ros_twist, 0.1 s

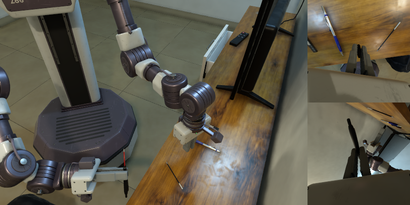R 566 158 110, 24 97 0, -80 20 -56, 8. L 496 365 39, 1 0 -100, 34 -94 1, 11. Camera 864 140 664, -68 20 -70, 28 96 0

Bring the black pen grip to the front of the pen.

right_twist: {linear: {x: 0.000, y: 0.000, z: 0.000}, angular: {x: 0.00, y: 0.00, z: 0.00}}
right_gripper: {position: 0.000}
left_twist: {linear: {x: 0.010, y: -0.125, z: 0.169}, angular: {x: -0.02, y: -0.38, z: -0.37}}
left_gripper: {position: 0.008}
